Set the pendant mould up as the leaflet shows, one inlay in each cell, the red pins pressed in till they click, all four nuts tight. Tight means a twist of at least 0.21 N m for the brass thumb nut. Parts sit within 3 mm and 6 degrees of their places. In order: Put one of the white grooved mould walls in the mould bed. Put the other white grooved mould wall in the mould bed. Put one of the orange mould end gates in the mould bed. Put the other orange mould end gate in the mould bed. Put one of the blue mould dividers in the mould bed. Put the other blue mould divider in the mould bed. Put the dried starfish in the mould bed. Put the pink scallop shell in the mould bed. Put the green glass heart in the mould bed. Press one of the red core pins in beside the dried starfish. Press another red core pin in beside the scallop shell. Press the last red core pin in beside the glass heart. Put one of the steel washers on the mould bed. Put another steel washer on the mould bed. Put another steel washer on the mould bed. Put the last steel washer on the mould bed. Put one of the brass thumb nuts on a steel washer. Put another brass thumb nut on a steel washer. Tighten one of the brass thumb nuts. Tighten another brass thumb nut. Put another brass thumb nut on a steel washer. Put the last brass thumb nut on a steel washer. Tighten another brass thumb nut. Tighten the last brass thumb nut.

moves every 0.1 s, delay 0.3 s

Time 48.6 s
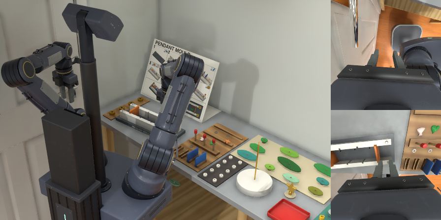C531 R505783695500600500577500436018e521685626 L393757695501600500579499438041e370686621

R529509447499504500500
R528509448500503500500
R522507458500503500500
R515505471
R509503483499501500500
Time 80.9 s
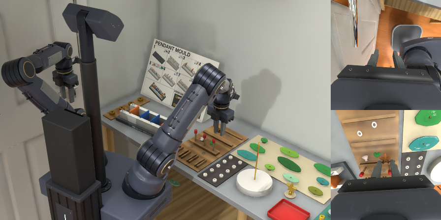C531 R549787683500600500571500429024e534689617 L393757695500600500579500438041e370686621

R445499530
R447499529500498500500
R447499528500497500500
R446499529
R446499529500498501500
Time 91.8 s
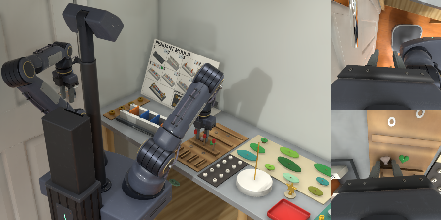C531 R538807691500600500583500444033e537698632 L393757695500600500579500438041e370686621

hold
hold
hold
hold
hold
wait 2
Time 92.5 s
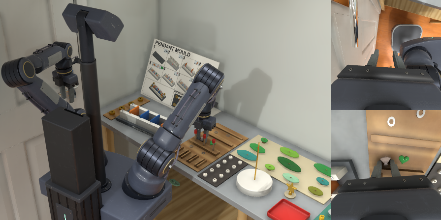C531 R539807691500600500583500444025e537698632 L393757695500600500579500438041e370686621

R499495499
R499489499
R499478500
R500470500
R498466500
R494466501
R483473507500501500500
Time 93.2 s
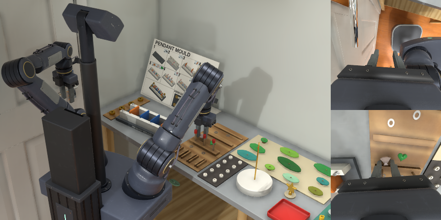C531 R538799691500600500583500444025e535694628 L393757695500600500579500438041e370686621

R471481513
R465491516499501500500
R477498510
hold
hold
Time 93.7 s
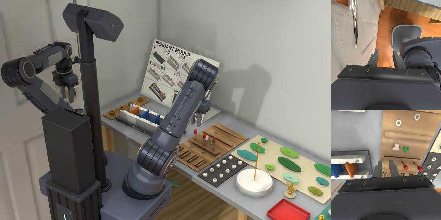C531 R528787696500600500582500443021e530690628 L393757695500600500579500438041e370686621

R503499498500508500513
R506499498500517500500
R512500498500531500500
R517500498501544500500
R520500497501552499500
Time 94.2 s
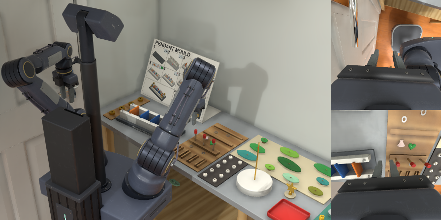C531 R528787697500600499571500429021e529690629 L393757695500600500579500438041e370686621

R521500496500555499500
R521500496500554500500
R520501497501552500500
R518505497501546500500
R515510497500539500500
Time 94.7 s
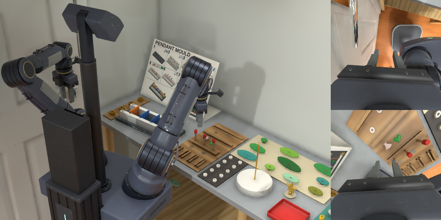C531 R537788696500600499492499400034e525689630 L393757695500600500579500438041e370686621

R509518498500525500500
R504523499500512499500e505508510
R502521498500505499500e506508508
R501514499e503505506
R500506499
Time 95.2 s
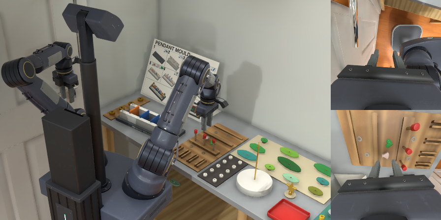C531 R544795695500600500438500421034e525691634 L393757695500600500579500438041e370686621

hold
hold
R499503499500501500500
R499507499500503500500
R500511499500504500500
R500512499
